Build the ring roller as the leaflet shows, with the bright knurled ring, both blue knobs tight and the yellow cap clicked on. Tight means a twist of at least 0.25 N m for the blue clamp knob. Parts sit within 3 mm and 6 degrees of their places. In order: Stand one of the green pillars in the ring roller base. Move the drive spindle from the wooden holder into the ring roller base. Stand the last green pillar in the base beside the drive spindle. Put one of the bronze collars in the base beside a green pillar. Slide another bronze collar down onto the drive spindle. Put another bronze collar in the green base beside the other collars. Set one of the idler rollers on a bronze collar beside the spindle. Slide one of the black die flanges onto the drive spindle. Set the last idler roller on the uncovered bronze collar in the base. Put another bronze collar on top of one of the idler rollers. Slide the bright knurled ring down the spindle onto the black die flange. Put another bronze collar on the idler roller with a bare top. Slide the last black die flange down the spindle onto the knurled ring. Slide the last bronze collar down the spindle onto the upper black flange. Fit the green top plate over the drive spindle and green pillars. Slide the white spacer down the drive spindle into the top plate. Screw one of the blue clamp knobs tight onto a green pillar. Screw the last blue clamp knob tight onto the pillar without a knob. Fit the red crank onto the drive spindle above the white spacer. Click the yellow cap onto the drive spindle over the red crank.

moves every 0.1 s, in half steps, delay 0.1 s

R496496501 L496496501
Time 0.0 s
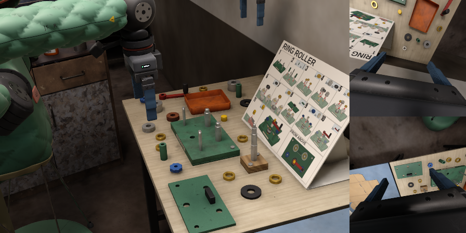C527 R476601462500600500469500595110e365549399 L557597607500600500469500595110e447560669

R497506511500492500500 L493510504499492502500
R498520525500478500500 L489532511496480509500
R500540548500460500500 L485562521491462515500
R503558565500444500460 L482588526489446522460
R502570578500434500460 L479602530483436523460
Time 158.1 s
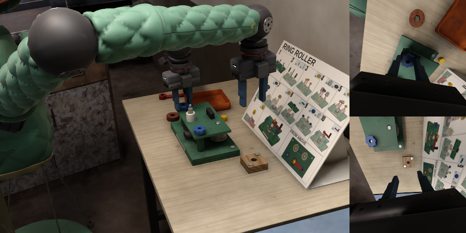C527 R543625507499600501591501541050e445549428 L495652563500600500589500545035e456601682

hold
hold
L496496501498496501510
L494496502499486502500
L494496502499448502500
L496496501499408502500
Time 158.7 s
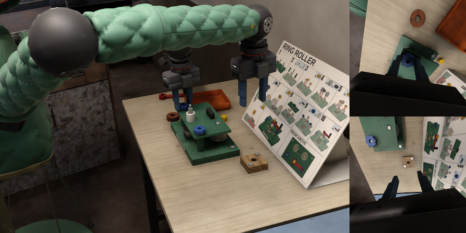C527 R543625507499600501591501541050e445549428 L495652563500600500587500549044e456601682

L498498501500386500500
L498498501500380500500e500484494
L498498501500380500500
L499496502501380502500
L498496501501380502500
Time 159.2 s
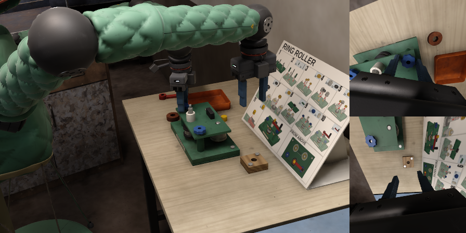C527 R543625507499600501591501541050e445549428 L495652562499600499513501599045e455597683

L498496501500380500500e498480494
L498498501500380500500
L497496503500380500500
L497498503501382502500
L499496502500380500500e497474490
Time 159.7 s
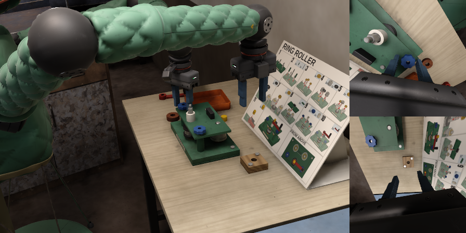C527 R543625507499600501591501541050e445549428 L495652562499600499420500560045e454591682

L498496501500382500500
L496496501500382500500
L496496501501380502500
L498496501502380501500e498470484
L498498501502378501500
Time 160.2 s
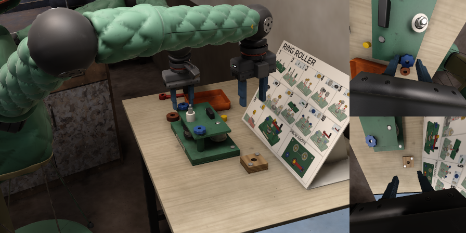C527 R542625507499600501591501541050e445549428 L495652563499600499408499461045e452583681

L498496501500380500500
L497496503500380500500
L497496503500380500500e495464481
L496496501502380499500
L498496501502388499460
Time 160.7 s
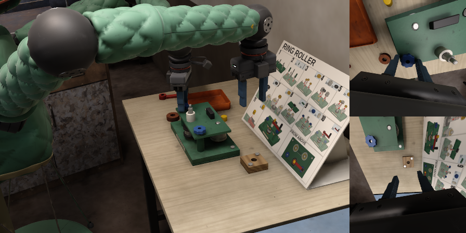C527 R543625507499600501591501541050e445549428 L495652563499600499490499401045e450572679

L498496501500424500460
L498498501500472500460
L498498501500536500500
L498498501500588500500
L499498502498614501500e517552510
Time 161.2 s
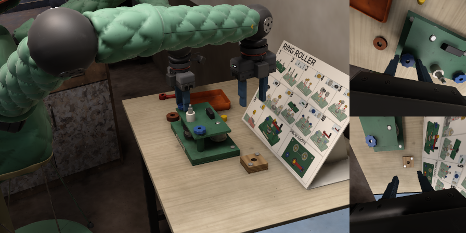C527 R543625507499600501591501541050e445549428 L495652562500600500533500406045e448567677

L498498501498620499462
L498498501498622499500
L498498499498620499500
L498498499498620499500
L498498499498620499500e513546503
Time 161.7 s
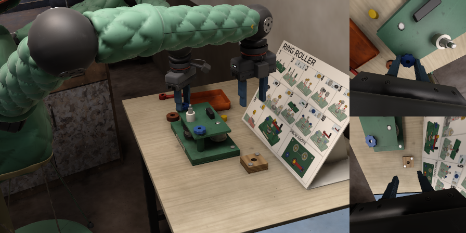C527 R543625507499600501591501541050e445549428 L495652563499600500436500423036e451578680

L498498499498620499500
L498498499498622501500
L498498499498622501500
L498498499496614501500e510542499
L498498499496598501500
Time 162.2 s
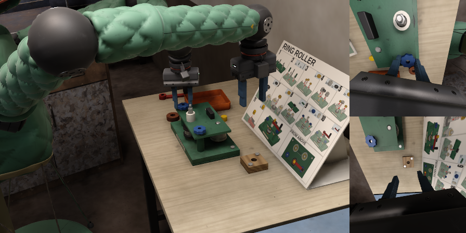C527 R543625507499600501591501541050e445549428 L495652563500600500402500519036e453587682

L496498499498578501500
L496498499500568500500
L496498499498560501500
L496498499498538501500
hold
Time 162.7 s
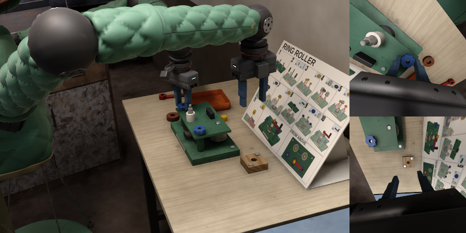C527 R543625507499600501591501541050e445549428 L495652563499600500438500578036e454593682

hold
hold
L496498499500520500500
L496498499500538500500
L496498499498548501500
